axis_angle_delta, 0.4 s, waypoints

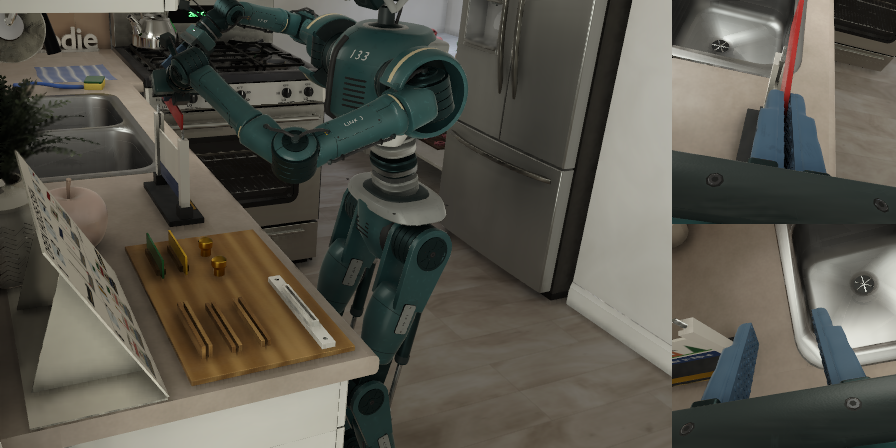R 407 -416 275, 75 0 -67, -1 -100 0, 43. L 470 -176 264, -1 -86 -50, -100 1 0, 3. Base. Camera 880 1464 696, -42 -81 -40, -90 44 6

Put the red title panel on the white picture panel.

right position: 0.0 0.0 0.0
left position: 0.0 0.1 -2.9; rotation: 0.91 -0.41 0.05 1.2; gripper: 0.0
